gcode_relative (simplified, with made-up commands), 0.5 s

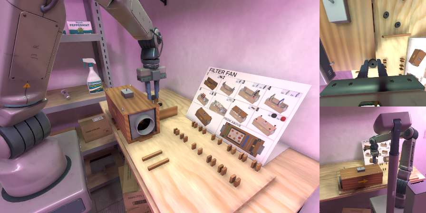R 490 64 190, 0 -1 -100, 100 -4 0, 24. Base. Camera 210 -458 416, 46 78 -42, 85 -53 -4

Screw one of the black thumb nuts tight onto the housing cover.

G91 G1 X0.0 Y0.4 Z-5.7 A0.0 B0.0 C0.0 S1.0
